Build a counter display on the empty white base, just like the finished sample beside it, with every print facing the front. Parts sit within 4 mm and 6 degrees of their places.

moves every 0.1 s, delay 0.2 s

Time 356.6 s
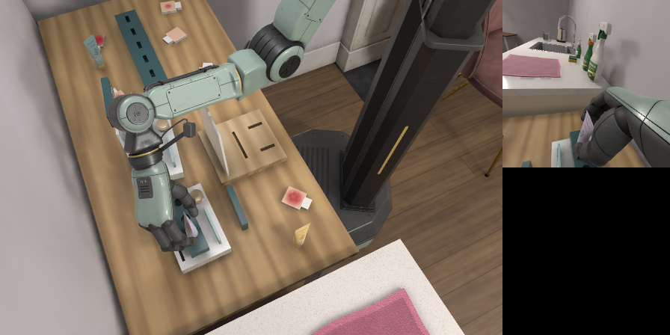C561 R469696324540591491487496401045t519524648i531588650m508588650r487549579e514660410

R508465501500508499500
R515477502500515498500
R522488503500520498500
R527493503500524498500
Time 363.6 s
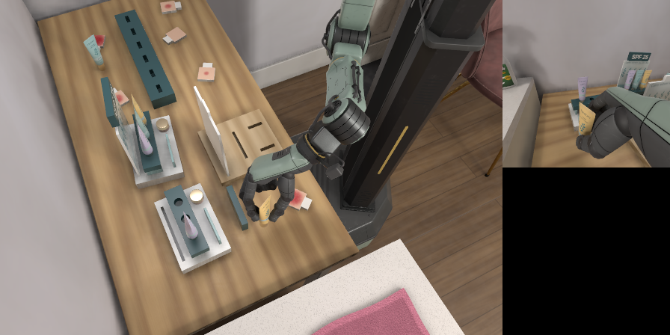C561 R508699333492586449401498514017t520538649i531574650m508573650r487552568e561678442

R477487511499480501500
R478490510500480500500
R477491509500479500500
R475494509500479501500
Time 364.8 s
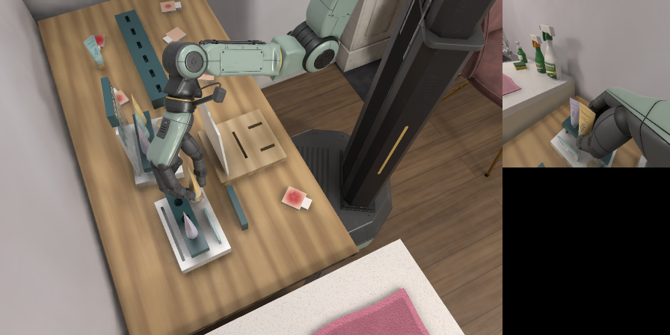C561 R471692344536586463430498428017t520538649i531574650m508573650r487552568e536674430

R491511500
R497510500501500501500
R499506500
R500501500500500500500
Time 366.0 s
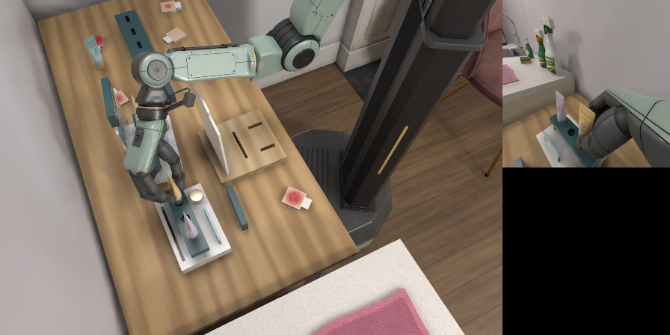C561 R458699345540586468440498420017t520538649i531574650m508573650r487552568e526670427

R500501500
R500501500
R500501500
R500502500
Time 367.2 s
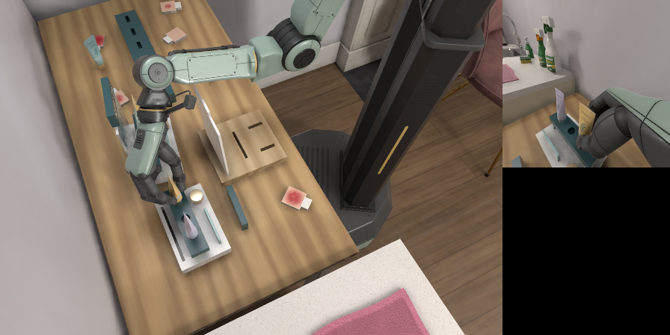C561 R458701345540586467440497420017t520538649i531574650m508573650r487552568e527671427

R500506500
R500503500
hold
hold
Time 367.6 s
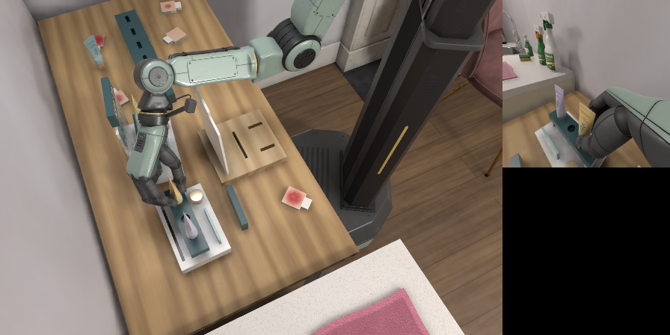C561 R458704345540586468440498420017t520538649i531574650m508573650r487552568e527671427

Rt501506498i500498499m500497499
Rt501500500i500499500m500499500
Rt500499500i500501500m500501500
hold
Rt500499500i500501500m500501500
Ri500501500m500502500
Rt500495500i500505500m500506500r500500501
Rt499492500i500509500m500509500r500498505
Rm500509500r500499506
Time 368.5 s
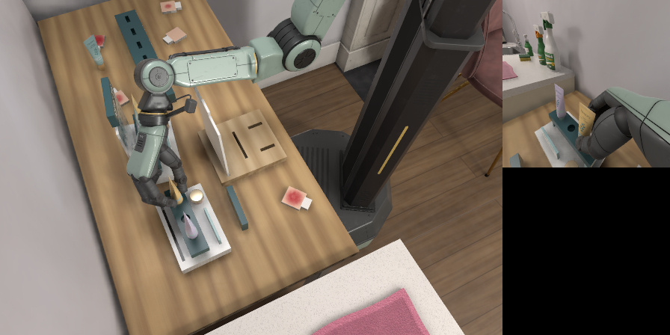C561 R458704345540586468440498420021t520535649i531576650m508575650r487552568e527671427

Rt500495500r500499506
Rr500499506
Rr500499505
Rr500499504
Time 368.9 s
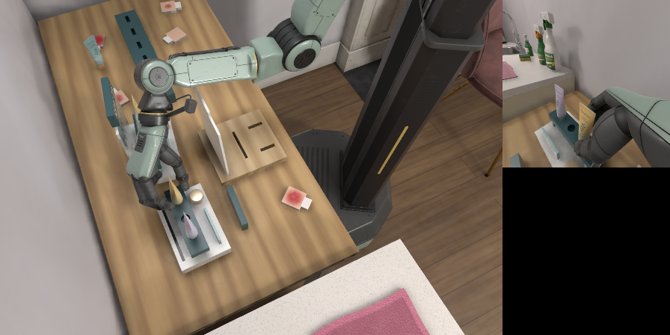C561 R458704345540586468440498420037t519528649i531584650m509584650r487550573e527671427

hold
R500494500
R500486500
R500475500r500500501
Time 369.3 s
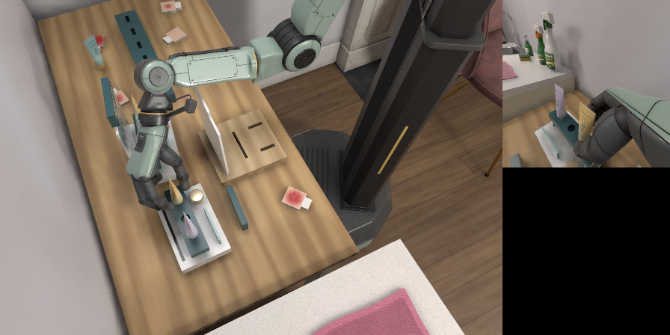C561 R458704345540586468440498420039t520527649i531585650m509586650r487549579e527671427

R500463500
R500459500
R500464500
R500470504501501500500
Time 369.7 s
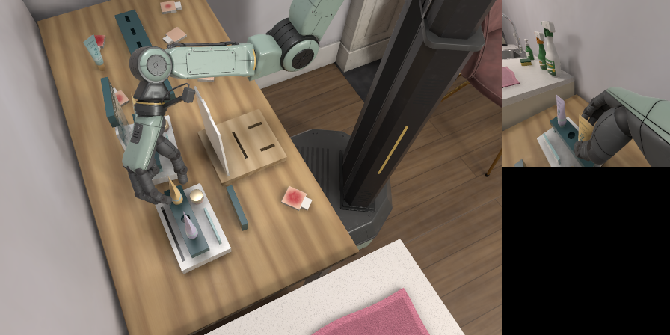C561 R458693345539586468440497420039t520527649i531585650m509586650r487549580e525670427

R499477512501504501500
R498479525503507503500
R496478539505511505500
R493477548507514507500
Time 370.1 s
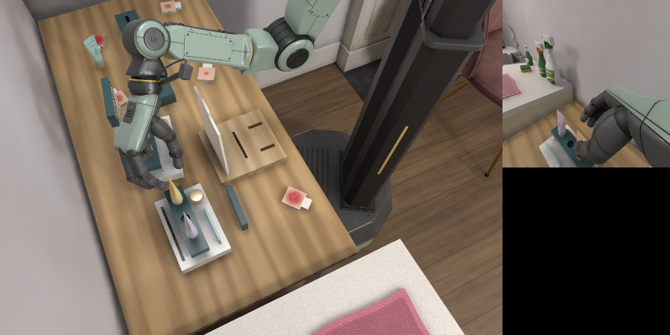C561 R458679347537587467438498422039t520527649i531585650m509586650r487549580e523669426

R489479553508516507500
R485482556509517507500
R483485557510517506500
R480489557511517505500
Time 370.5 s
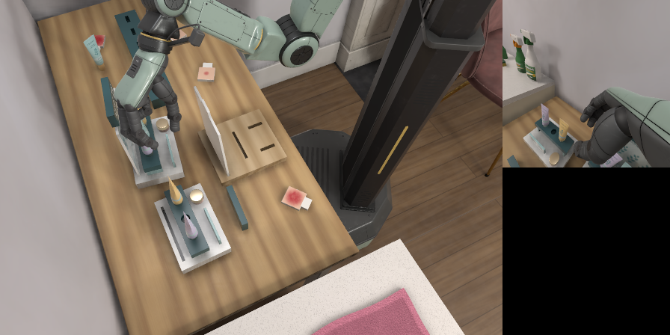C561 R454670367522593469423497436039t520527649i531585650m509586650r487549580e526671431

R477492557511518505500
R475495556512518505500
R473499554512518504500
R470502553513518503500
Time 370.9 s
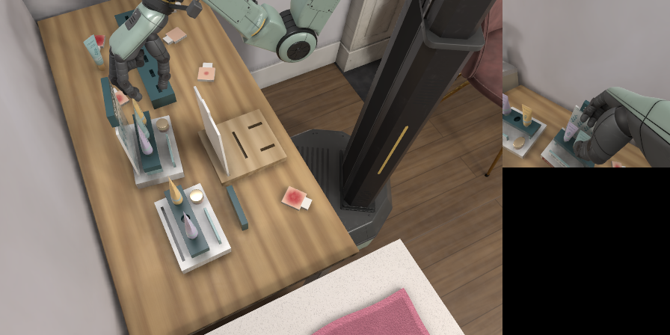C561 R445665393506598479409497459039t520527649i531585650m509586650r487549580e526671436

R468506552513518503500
R466509551513518502500
R464512549513519501500
R462515547514519501500
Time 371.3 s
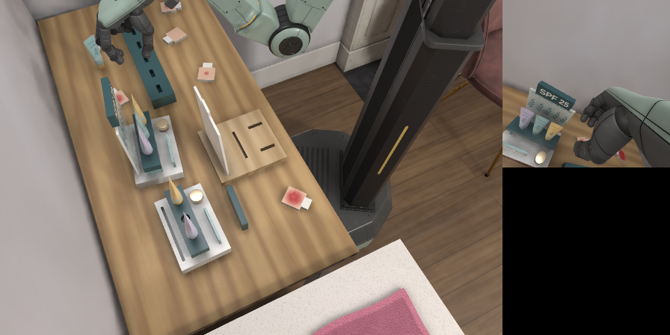C561 R432665417498600496401498485039t520527649i531585650m509586650r487549580e522670438

R461518545514518500500
R460520542513517499500
R462522538512516499500
R464523533511515499500
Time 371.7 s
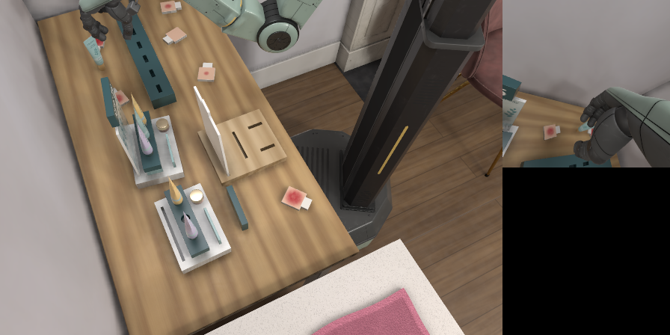C561 R416672439500599515401498513039t520527649i531585650m509586650r487549580e514666439

R467522527510514498500
R470521523509512498500
R473520520508510499500
R476519516507509499500
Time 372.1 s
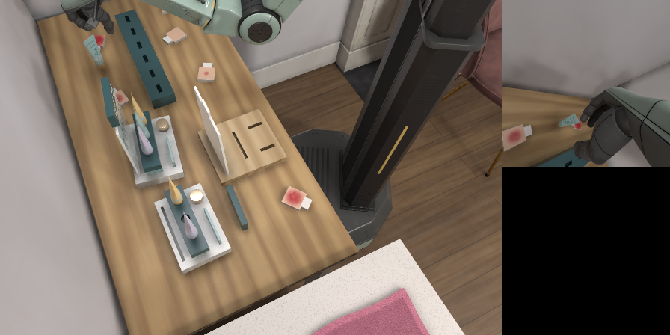C561 R400681454510595529407499536039t520527649i531585650m509586650r487549580e503660439

R479517513505508498500
R481516511505507498500
R482517509504506499500
R484518507503505499500
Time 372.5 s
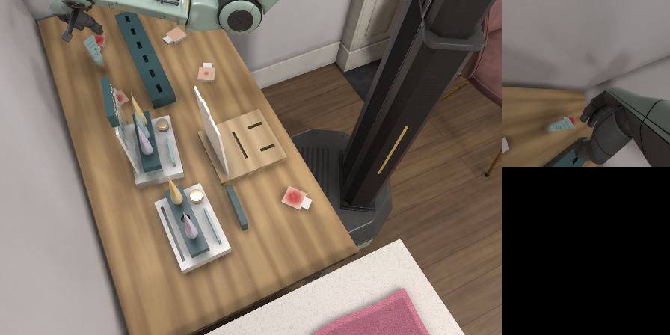C561 R391688461517592535412498548039t520527649i531585650m509586650r487549580e492651438

R490512504503503499500
R497505501
hold
hold
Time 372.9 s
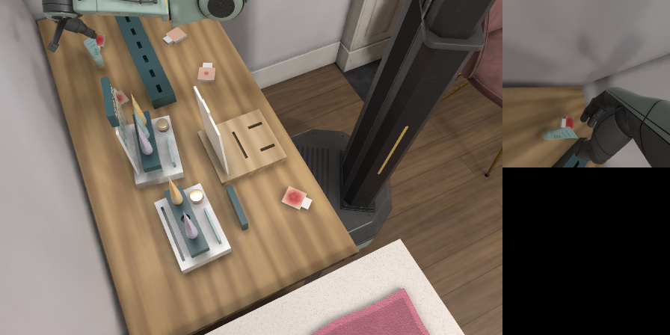C561 R384695466524589539418497556039t520527649i531585650m509586650r487549580e484642437

R499509499t500501500m500499500
R498520498500499500500t500505500i500496500m500495500
R500525499t500506500i500495500
R501524499t500501500i500499500m500499500
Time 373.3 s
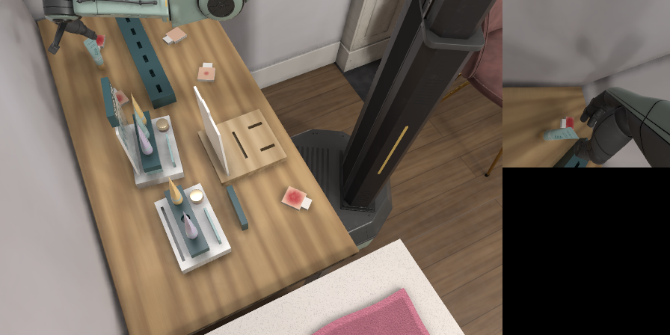C561 R384697465523589539417497556039t520527649i531585650m509586650r487549580e484641437

R501520499t500504499i500498500m500498499r500500499
R500514499t500501500m500498500r500499500
R500508500t500504499m500497499r500500499
Rt500507499i499497499m499496499r500500497
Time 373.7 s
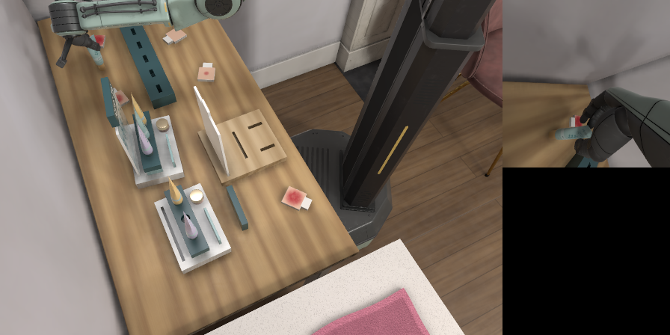C561 R384707465523589540417497556032t520531649i531582650m509582650r487549580e483640437

Rt500499500i500499500m499500500r500501500
Rm500501501r500500501
Rt500498501m500500501
Rt500503500i500497500m500496500
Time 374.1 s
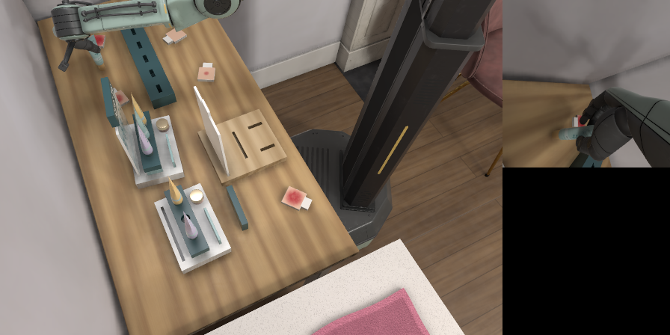C561 R384709465523589540417497555023t520537648i530578649m508578649r487549578e482640437

Rt500504500i500495500m500495500
Rt500505500m500495500
Ri500495500m500495500
Rt500503500i500495500m500495500
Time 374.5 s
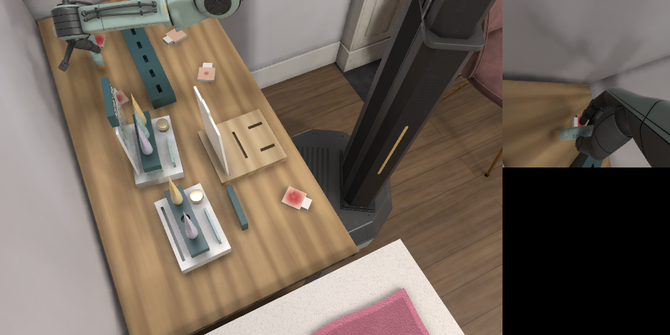C561 R384709465523589540417497555021t520536648i531577650m508576650r487549580e482640437

Rt499504500i500495500m500495500
Rt499504500i500495500m500495500
Rt500504500i500495500m500495500
Rt500502499i500499499m500499499
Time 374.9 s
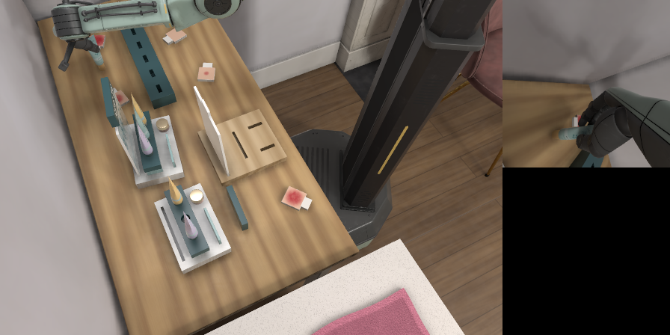C561 R384709465523589540417497555011t520540649i531571650m508570650r487549580e482640437

Rt501507498i499498499m500498498r500500498
Rt501511496i499497498m500497497r500500496
R500499500t501512496i499495498m500495497
R500495500t501511497i499494498m500495498r500500496
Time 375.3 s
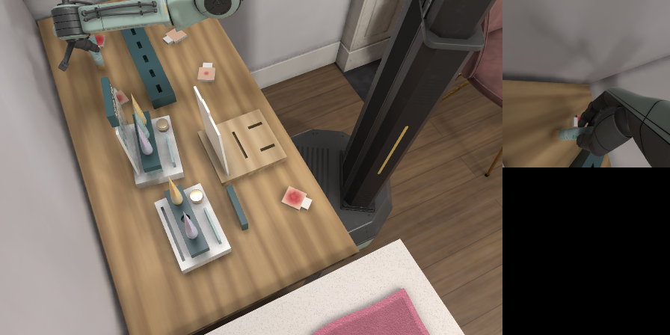C561 R384709465523589540417497555009t519541649i531569650m508568650r487549579e482640437

R500491500r500500497
R500488500r500500497
R501487500r500501497
R501492500
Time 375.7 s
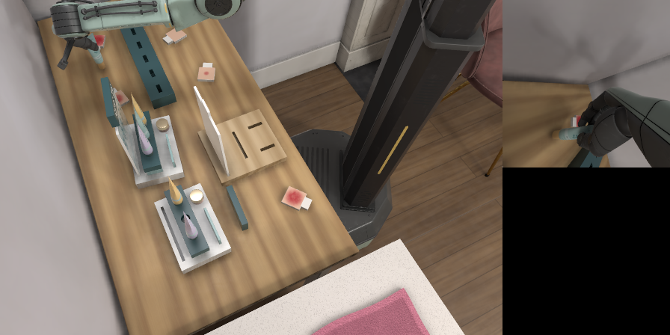C561 R384707465523589540417497555008t520542648i531569650m508568649r487549574e483641437

R500498500r500501497
hold
Rr500501497
R500498500500499500500
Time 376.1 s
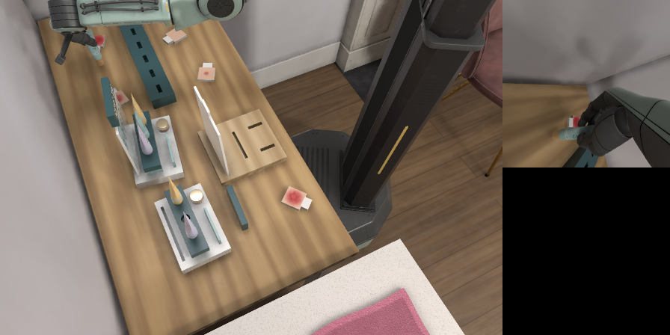C561 R384704465523589539417497555008t520542648i531569650m508568649r487550571e484642437

R500488498500494500500
R501478495499489500500r500501499
R503471487499486500500
R504468480500485500500
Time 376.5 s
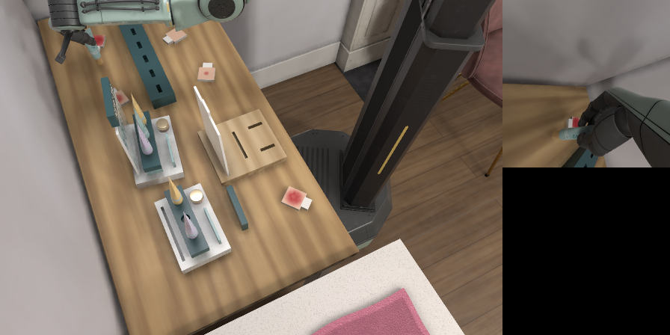C561 R384702465521589540415497552008t520542648i531569650m508568649r487551568e485643437

R504467472500484500500
R506465460500483499500
R509466450500484499500
R511469444500485500500
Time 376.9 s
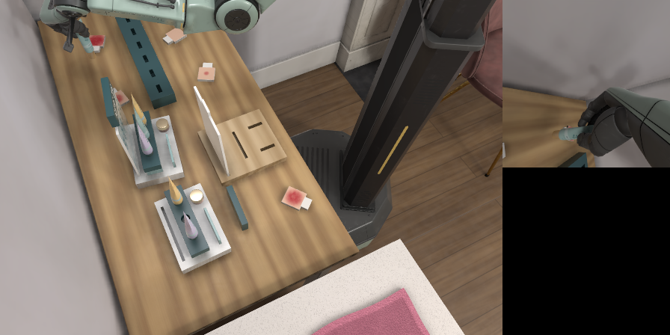C561 R385688456511589543405497531007t520542648i531569650m508568649r487552568e493651436

R513473442500487500500
R514476440500489499500
R515479440500490499500
R517482440499491499500
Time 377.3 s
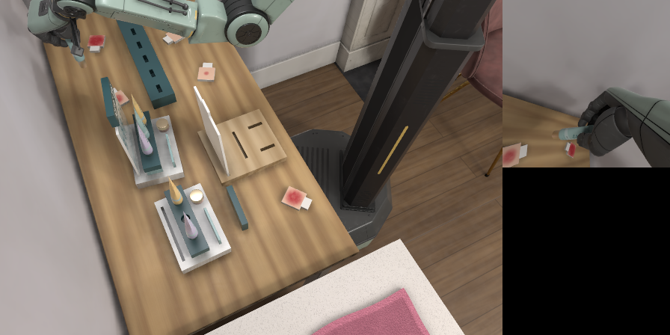C561 R389674433500589545400496508007t520542648i531569650m508568649r487552567e497654428

R519484439499491499500
R520485439500491499500
R522487440500492499500
R524490440499493500500
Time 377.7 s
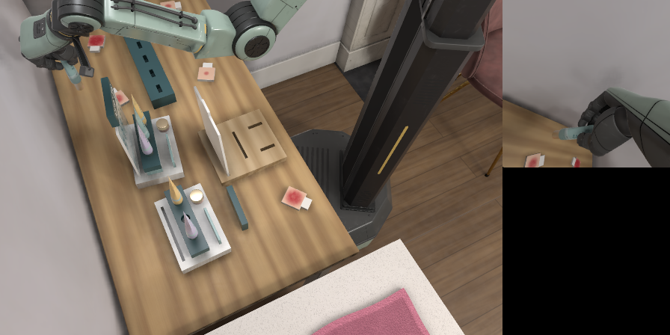C561 R396666409495589545400497494007t520542648i531569650m508568649r487552567e500653417

R526492441499493500500
R528494442500493499500
R529495443500494499500
R532499444499494500500
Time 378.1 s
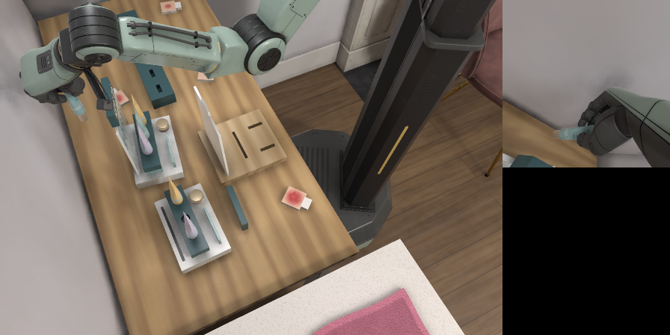C561 R406661382489589544402497482007t520542648i531569650m508568649r487552567e505652406

R535503445499493500500
R538506449500493499500
R541509452500494499500
R545515457499494500500
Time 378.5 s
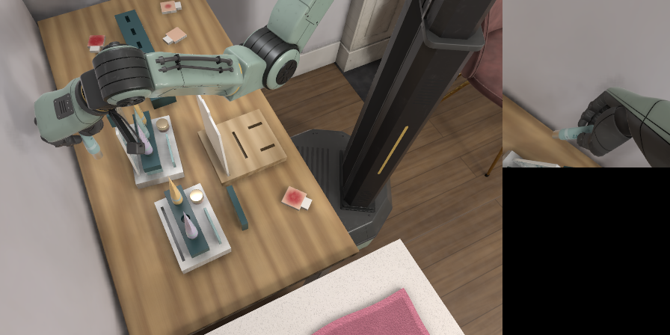C561 R422660354484589542404497471007t520542648i531569650m508568649r487552567e512650395

R548521464499494500500
R550527473500495499500
R549531483500495499500
R542532495500496500500
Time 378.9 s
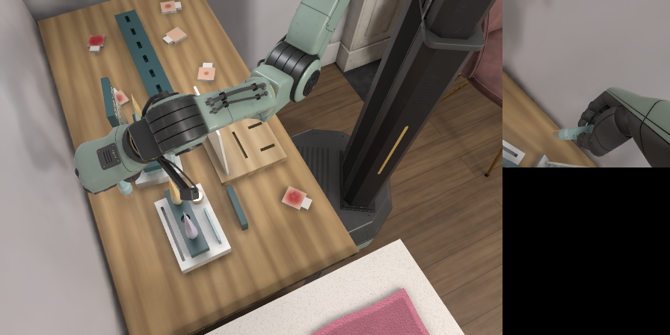C561 R441667335481589540408497462007t520542648i531569650m508568649r487552567e523653390

R534530503500498500500
R523524507499498499500
R515519507
R507516504
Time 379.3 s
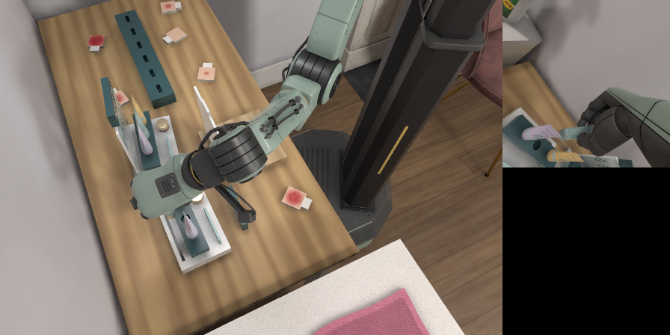C561 R460680331478589539410497457007t520542648i531569650m508568649r487552567e536662395

R502513501
R500507500
hold
hold
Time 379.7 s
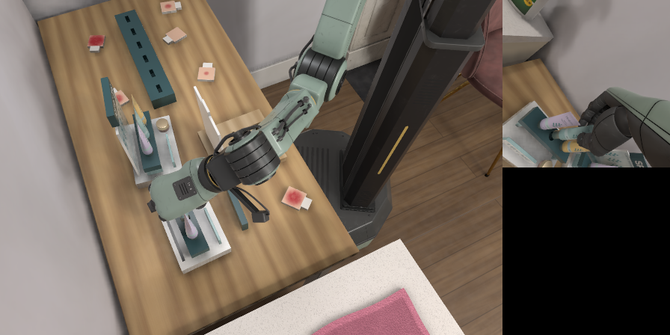C561 R464688333478590538410497455007t520542648i531569650m508568649r487552567e539665400

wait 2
R501500501501500501500
R502500502
R501501502
R500502501
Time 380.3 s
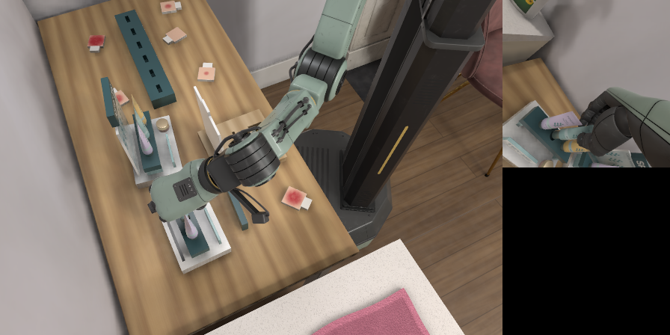C561 R464688333478589539410497456007t520542648i531569650m508568649r487552567e539665400

hold
R500501500
R500501500
R501501500
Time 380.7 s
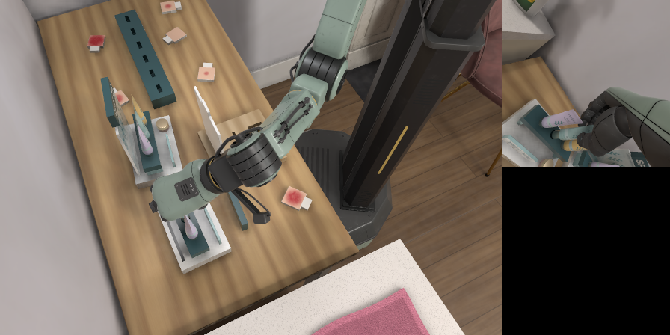C561 R465689333478589539411497455007t520542648i531569650m508568649r487552567e539666400

R501501500
R500502500
R500503500
R500503500
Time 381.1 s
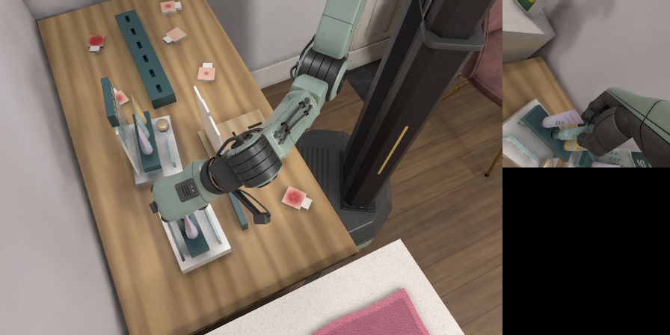C561 R465689333478589539411497455007t520542648i531569650m508568649r487552567e540666400

hold
hold
hold
R500503500
